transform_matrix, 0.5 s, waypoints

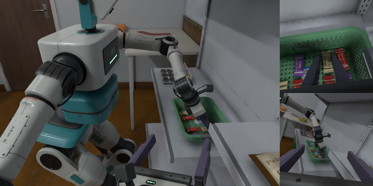R 399 -338 250, 30 95 -7, 92 -27 27, 128. L 566 26 22, 54 11 -83, 20 -98 -1, 32. Base. Camera 364 -694 589, -14 86 -50, 99 16 -1
right matrix: -0.238 0.923 0.302 0.399 0.146 -0.273 0.951 -0.338 0.960 0.270 -0.069 0.250; gripper: 0.128
left matrix: 0.818 0.198 0.540 0.566 0.162 -0.980 0.114 0.026 0.552 -0.005 -0.834 0.022; gripper: 0.032
base: 0.000 0.000 0.000

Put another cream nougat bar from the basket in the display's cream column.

right matrix: -0.238 0.922 0.304 0.399 0.147 -0.275 0.950 -0.338 0.960 0.271 -0.070 0.250
left matrix: 0.819 0.198 0.538 0.565 0.164 -0.980 0.111 0.027 0.550 -0.003 -0.835 0.034; gripper: 0.022
